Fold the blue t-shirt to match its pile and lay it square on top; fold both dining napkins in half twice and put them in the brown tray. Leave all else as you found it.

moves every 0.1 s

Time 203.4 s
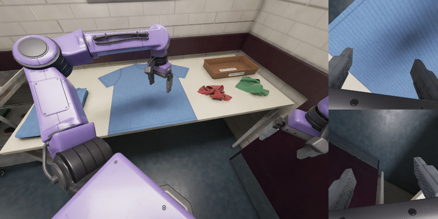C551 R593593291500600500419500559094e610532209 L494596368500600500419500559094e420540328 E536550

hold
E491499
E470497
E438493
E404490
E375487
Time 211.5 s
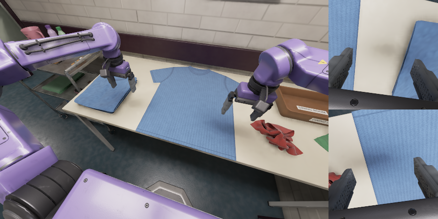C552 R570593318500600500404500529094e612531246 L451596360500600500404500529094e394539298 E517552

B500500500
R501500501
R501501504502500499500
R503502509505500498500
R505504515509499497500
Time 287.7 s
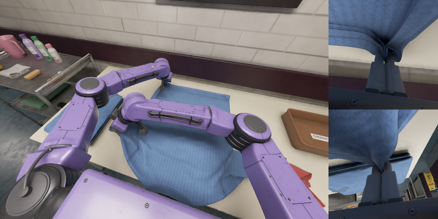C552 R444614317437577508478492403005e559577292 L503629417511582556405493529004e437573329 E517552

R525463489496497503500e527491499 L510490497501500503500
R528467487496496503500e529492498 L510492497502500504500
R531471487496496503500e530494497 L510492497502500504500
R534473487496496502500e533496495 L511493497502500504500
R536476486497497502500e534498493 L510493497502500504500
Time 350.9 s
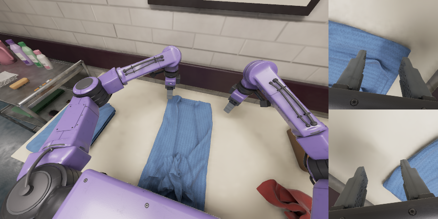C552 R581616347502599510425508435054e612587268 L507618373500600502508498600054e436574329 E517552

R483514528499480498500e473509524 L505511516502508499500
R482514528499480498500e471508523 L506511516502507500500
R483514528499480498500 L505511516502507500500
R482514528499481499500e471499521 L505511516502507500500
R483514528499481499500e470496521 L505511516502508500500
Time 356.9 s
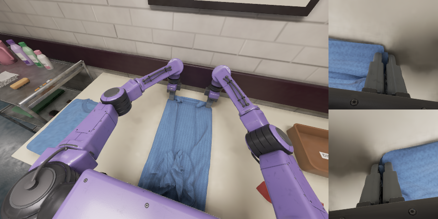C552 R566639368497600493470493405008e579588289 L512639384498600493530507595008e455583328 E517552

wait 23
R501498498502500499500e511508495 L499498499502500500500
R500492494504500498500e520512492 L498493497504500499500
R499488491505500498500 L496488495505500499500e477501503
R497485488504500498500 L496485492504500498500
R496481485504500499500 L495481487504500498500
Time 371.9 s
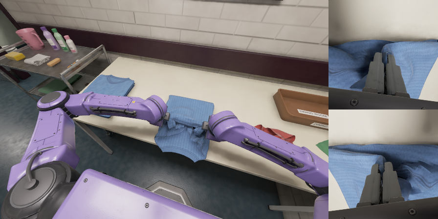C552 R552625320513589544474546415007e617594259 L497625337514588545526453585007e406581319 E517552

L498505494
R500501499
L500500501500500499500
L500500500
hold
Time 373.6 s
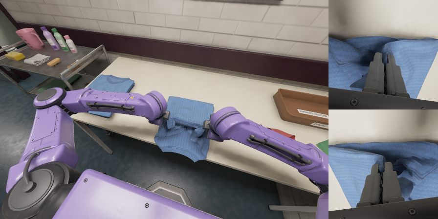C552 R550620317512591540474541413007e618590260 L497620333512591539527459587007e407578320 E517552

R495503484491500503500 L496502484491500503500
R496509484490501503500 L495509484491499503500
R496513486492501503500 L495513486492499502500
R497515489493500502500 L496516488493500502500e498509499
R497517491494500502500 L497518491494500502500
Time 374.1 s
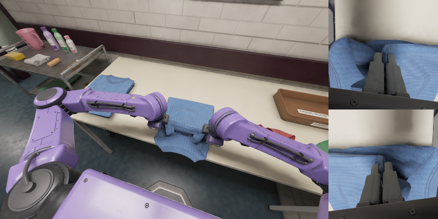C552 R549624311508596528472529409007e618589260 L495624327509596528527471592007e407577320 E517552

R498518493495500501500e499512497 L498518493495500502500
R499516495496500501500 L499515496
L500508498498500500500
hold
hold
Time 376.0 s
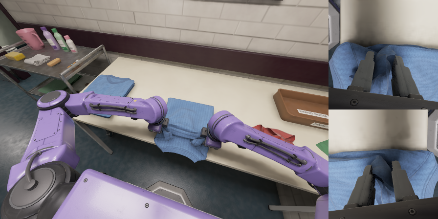C552 R548630309507597523472524407029e618593259 L494630325507597523528476593030e407580319 E517552

L500500500500500500497
L500500500500500500490
hold
L500500500500500500510
hold
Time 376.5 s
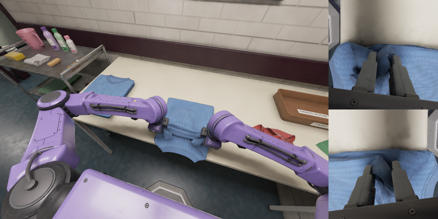C552 R548630309507597523472524407029e618593259 L494630325507597523528476593031e407580319 E517552

hold
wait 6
R500500499 L500500498
R498498493497500501500 L498498493497500501500
R496496487493500502500 L496496487493500502500
R495492483490500503500 L495492484490500503500
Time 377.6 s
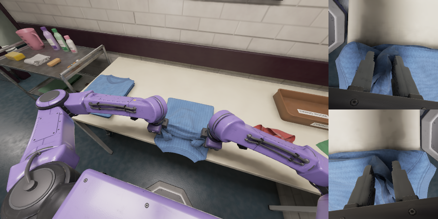C552 R547629307506598520472520406029e618592259 L494629323506598520528479594030e407580319 E517552

R495488483489500503500 L495488483489500504500
R496482486489500504500 L496482486489500504500
R497476491490500503500e499482507 L497476490490500503500
R500468501492500503500e498479508 L501468501492500502500
R503463513495500502500e497476509 L504463513495500502500
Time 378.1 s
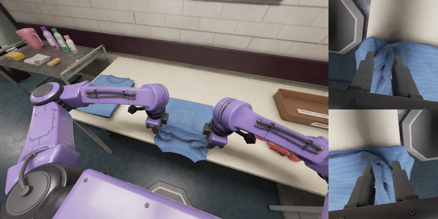C552 R546618302501600503471503404029e618583262 L492618319501600503529497596030e408573320 E517552

R508466526497500501500e493478512 L508466526496500501500e514486506
R511475537497500500500e492486513 L511475536
R514487545e487496516 L514488545
R515495551 L515496551
R516501553 L516501553500500500500
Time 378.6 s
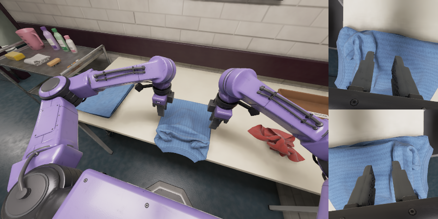C552 R551609318500600499471499404029e614577268 L497610335500600500529500596030e415569323 E517552

R517504553e483509517 L516503553e527506510
R517505554e480511518 L516504554e528508509
R517506554e477512519 L516506554e530509509
R516507554 L516507554e532508507
R516508553 L516508553e537509507
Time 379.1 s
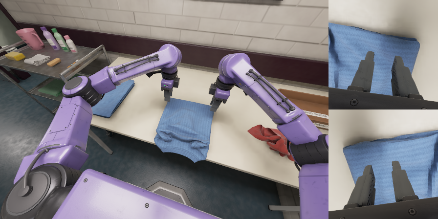C552 R559612346500600499471499404029e604581277 L505612362500600499529501596030e429572327 E517552

R516509553 L516509553e539508505
R515509550 L515510550e541506503
R510508533 L510507534e529504502
R505504515 L505503516
hold
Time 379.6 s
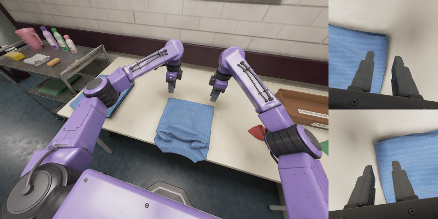C552 R564615361500600499471499404029e590582285 L510615378500600499529501596030e444574328 E517552

R500500499 L500500499
R500500500501500500500
R500501501
hold
hold
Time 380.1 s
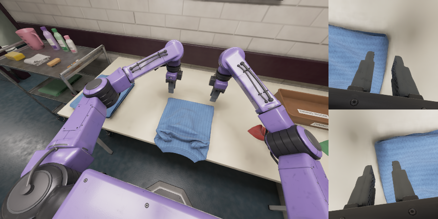C552 R564615361500600500471500404029e590582285 L510615378500600500529500596030e443574329 E517552

hold
hold
L500499500
hold
L500499499
hold
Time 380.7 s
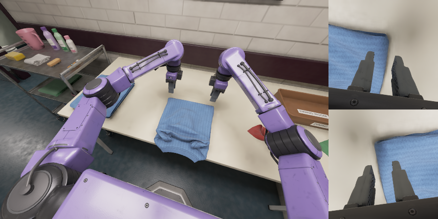C552 R564615361500600500471500404029e591582285 L510615378500600500529500596030e443574329 E517552

hold
hold
R490502483 L498502481
R481504466 L497504461
R474507452e530509482 L495507446e467504497
R473508450e526508482 L495508443e470505498
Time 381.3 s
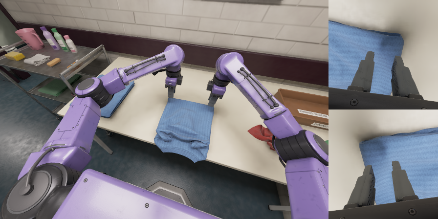C552 R559616352500600501471501404029e598584281 L509616367500600501529499596030e435574328 E517552

R474512451e522508483 L494511445e473505497
R476514453e519507484 L493514447e476504497
R479516454e517509485 L491516450e479505494
R483517456e515510485 L490517454e480507495
R487519462e512511487 L490519462e483508494
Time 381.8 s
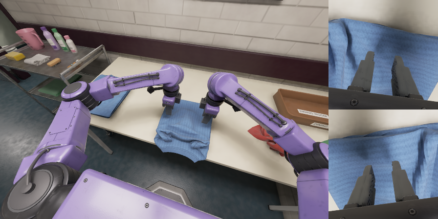C552 R549621332500600501471501404029e607588273 L506621345500600501529499596030e424577326 E517552

R490522468e509513488 L491522468e486510495
R491523471e507514489 L491523471e488511495
R491521473e506513489 L492521473e489510496
R492515475e505509491 L492515476e491507496
R494509479 L494509479e493504497
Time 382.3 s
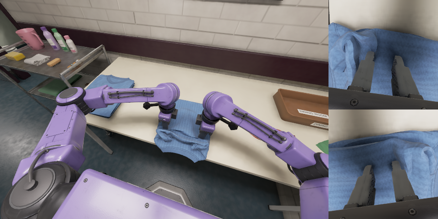C552 R544632317500600500471500404029e610594268 L502632330500600500529499596030e418582324 E517552

R495506481 L494505481
R495504482 L495504482
R495505483 L495505483
R495505485 L496505485
R496505488 L496506488
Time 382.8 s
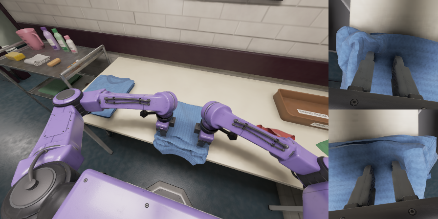C552 R542634309500600500471500404029e612595266 L500634322500600500529499596030e415582323 E517552

R497505491 L497506491
R498506494 L498506494
R499507496e499508498 L499506496
R499505497 L499505497
hold
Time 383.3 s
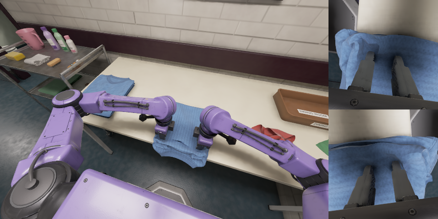C552 R541636306500600500471500404029e612596265 L499636319500600500529500596030e415583323 E517552

hold
hold
L500502500
R500501500500500500527 L500501500500500500526
R500492500 L500492500
R500481500 L500481500e501491501
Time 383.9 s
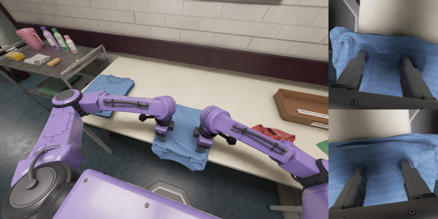C552 R541636306500600500471500404056e612596265 L499635319500600500529500596056e415582323 E517552

R501471502 L500471501e501487501
R502467504 L501467504
R509470517e500481507 L503470518
R516475532e497488508 L506476536
R523482545e494493509 L508482550
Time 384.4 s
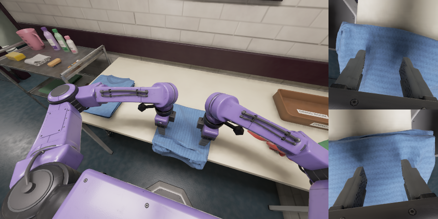C552 R543624310500600500471500404056e613588268 L499624323500600500529499596056e416577324 E517552

R525486550e492494510 L509487556
R525491551e490497511 L509491556
R525494551e486502513 L509494556
R525499552500500500500e483502515 L510498555500500500500
R525503552499500500500e479504517 L510503555499500501500
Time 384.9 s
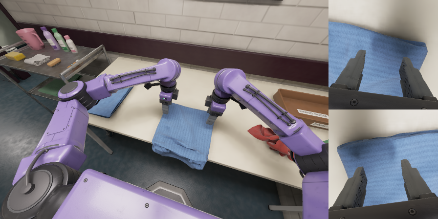C552 R555618335499600499471499404056e607586273 L504618350500600499529501596056e424576327 E517552

R525507552498500500500e475504519 L510507554498500501500
R524509551498500500500e470505520 L510510553498500501500
R523513551e466503521 L511513552
R522516549499500500500e461499522 L511515550499500500500
R516514534499500500500e469499516 L508513536
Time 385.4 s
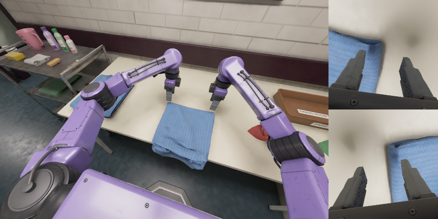C552 R565622356498600496471495404056e593586283 L508622372499600495529505596056e442578329 E517552

R508508517 L504508518
L501503505
hold
hold
hold
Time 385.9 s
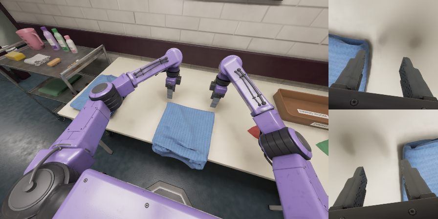C552 R568624363498600495471495404056e588586286 L510624379499600495529505596056e446579329 E517552

hold
R500501500
L500500500
R501501500
hold
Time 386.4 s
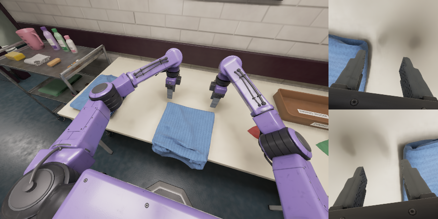C552 R568625363498600495471495404056e588586285 L510625379499600495529505596056e446579329 E517552

hold
hold
E501500
E513499
E538497
E571493
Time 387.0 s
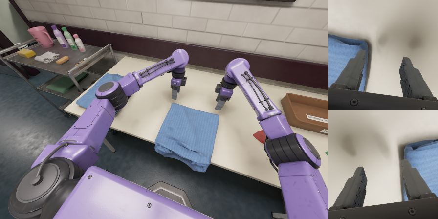C552 R578625357498600495464495407056e592586278 L521625378499600495536505593056e454579332 E522551

E604490
E630487
E643486
E643486
E628488
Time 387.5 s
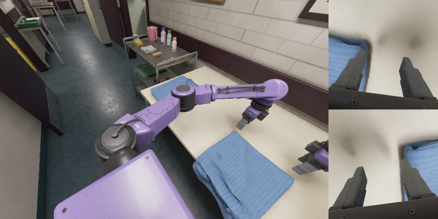C548 R638626279495600497413495450056e600588209 L607626331496600497587505550056e526580338 E561547

E601491
E565494
hold
hold
hold
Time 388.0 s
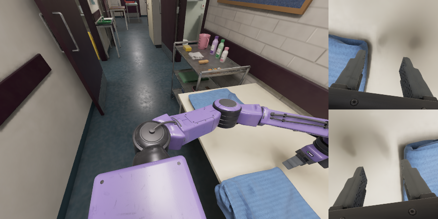C546 R646627237495600499403495477056e589588181 L631626296495600499597505523056e555581325 E577546

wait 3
E499500
E489501
E466503
E434505
E401507
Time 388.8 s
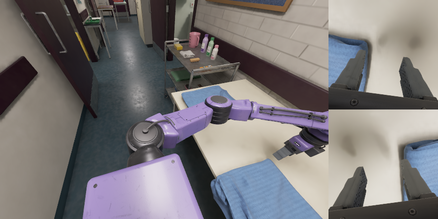C547 R644626253495600498406495467056e594588191 L623626310496600498594505533056e545581331 E571546

E373509
E353511
E343512
E344512
E355511
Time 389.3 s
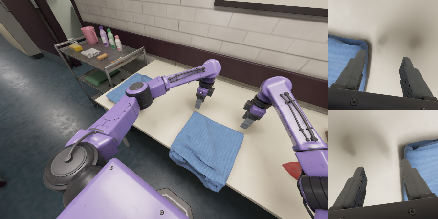C550 R593625346497600495453495412056e597587266 L539625374498600496547505588056e466580337 E529549

E375509
E404507
E440505
hold
hold
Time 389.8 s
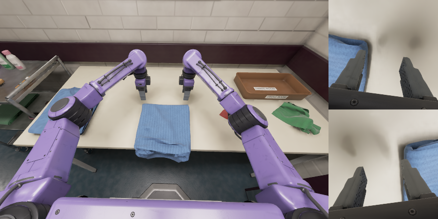C552 R529625377500600495499495400056e570586308 L468625376500600495501505600056e421579310 E501552

hold
hold
hold
hold
R499502487499500500500 L503503489499500500500
R499506473498500500500 L507506479497500500500
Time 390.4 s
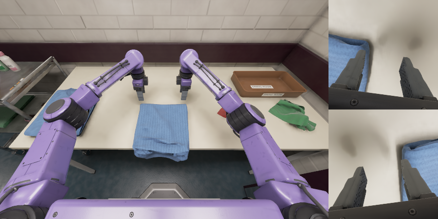C552 R527625375500600494500494400056e570587309 L467625374500600494499506600056e420579308 E500552

R499510464497500500500 L509510471496500500500
R499513464496500500500e524513492 L508512472496500500500
R499516472495500500500e515513493 L505516478496500500500
R499518482 L502518485
R500517491497500500500 L500518491497500500500
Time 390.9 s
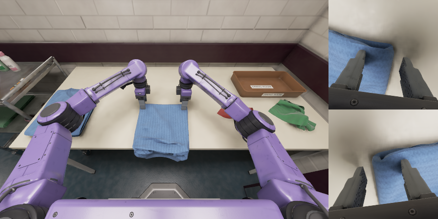C552 R526632362500599489500489401056e580592306 L470632364500599489500511599056e414582307 E500552

R500516496 L500515495
R501513498 L500513498
R500511499 L501511500
R500510499 L500511500e502508500
R500509500 L500509500e501508499
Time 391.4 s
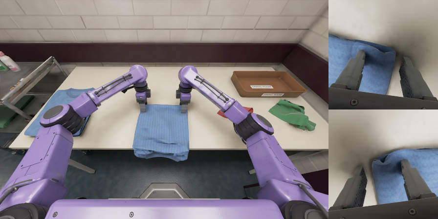C552 R526638361500599488500488401056e580595305 L470638363500599488500512599056e414585306 E500552

R500507500 L500507500
hold
hold
hold
R500503501500500500460 L500503501500500500460
R500503500500500500460 L500503500500500500460
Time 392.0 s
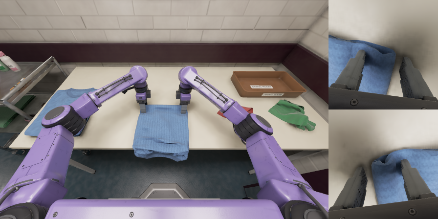C552 R526638362500599487501487401044e580596305 L470638363500599488500512599053e415586307 E500552

R500503501500500500460 L500503501501500500460
R500505502500500500491 L499504502501500501490
R500505502500500500494 L499505502500500501492
R500505501501500500493 L499505501500500501492
R501505501501500500494 L499505501500500500494
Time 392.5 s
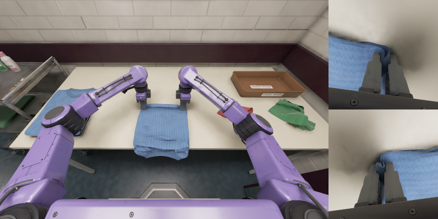C552 R526638362500599488501488401011e580596306 L470638364500599488500512599013e415585307 E500552

R500505501500500500494 L499505501500500500493
R500505501500500500494 L499505501500500500494
L499505501500500500494
L499505501500500501494
hold
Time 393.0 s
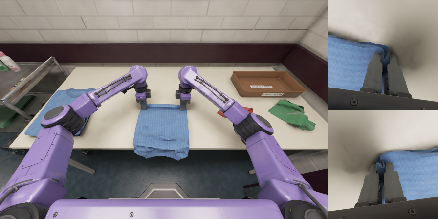C552 R526638362500599488501488401011e580596306 L470637364500599489500511599011e414585307 E500552

hold
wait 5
R501499500501500499500e502503498 L499500499500500500500
R501493498502500499500 L499494497502500500500
R501488496503500500500 L499488495
R501484494503500500500 L500485493503500500500
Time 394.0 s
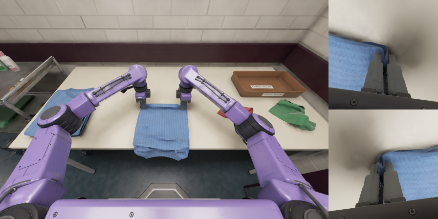C552 R527635360500600490501490400009e582595304 L470635362500600490500510600009e412584306 E500552

R501478490504500500500 L500478489504500500500e487491496
R501472486505501500500 L500472485506500500500e483490494
R500469481506500500500 L500469481506500500500
R500469479506500500500e518486496 L500469478506500500500
R500470478505500500500e516486496 L501470477505500500500
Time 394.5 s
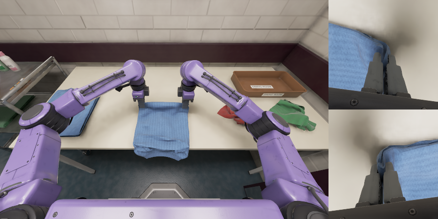C552 R527623354500600499501499400009e590590303 L470623355500600499499501600009e405579303 E500552

R500470479505500500500 L500470477505500500500
R500470479505500500500 L500470478504500500500
R500470479505500500500 L500470478504500500500e487484492
R500470479505500500500 L500470478505500500500e490484493
R500469480505500500500 L500469479506500500500e491485493
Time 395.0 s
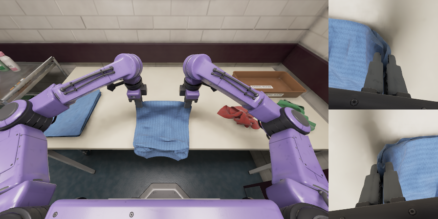C552 R527610344500600508501508400009e596582301 L470609345501600507499493600009e398571299 E500552

R500469481506500500500 L500469480506500501500
R500468481507500500500 L500468481506500501500
R500468482507500500500e509480495 L500468481507500500500
R501467482507500500500e507479495 L500468481508500500500
R500467483507500500500e506478495 L500467482508500500500
